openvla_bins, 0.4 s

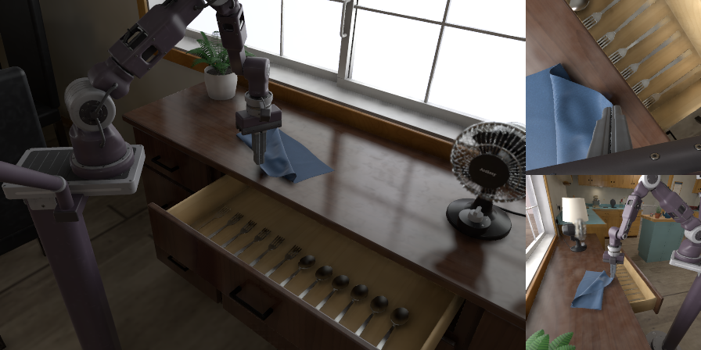R -10 -45 1210, 0 82 57, -91 24 -35, 0. Camera 856, 0 -82 -57

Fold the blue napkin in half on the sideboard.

174 99 113 128 165 154 0
